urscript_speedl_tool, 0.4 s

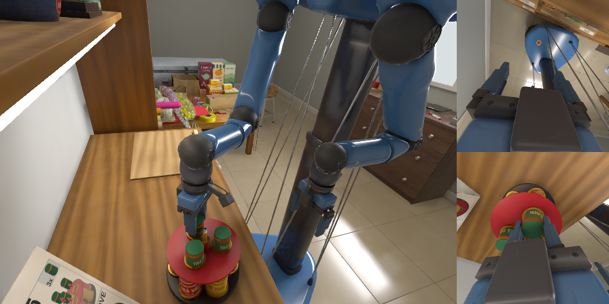R -49 487 419, 0 100 0, 37 0 93, 42. L 278 514 477, 0 100 0, -45 0 89, 94. Base. Camera 645, 4 53 85, 100 -8 0

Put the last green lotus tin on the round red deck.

speedl(in_tool([0.000, 0.000, 0.009, 0.00, 0.00, 0.00]), a=5) # right
rq_move(113) # right
speedl(in_tool([0.000, 0.000, 0.000, 0.00, 0.00, 0.00]), a=5) # left
rq_move(0) # left
set_base([0.000, 0.000, 0.000])
